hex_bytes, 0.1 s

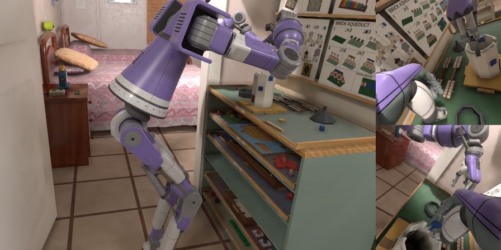R 376 199 1456, 0 100 0, -24 0 97, 11, tips 15 34 124, 24 59 125, 6 60 125, -10 43 56. L 361 210 1661, 0 100 0, -88 0 48, 26, tips 15 -27 124, 23 -67 125, 6 -67 125, -10 -40 66. Base. Camera 1235, 2 35 94, 100 -5 0

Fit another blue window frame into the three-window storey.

7FD83D8717F98027DAFFF800800800800800800800800800800800800800800800800800800BAE800800800800800800800800800800800800800800800
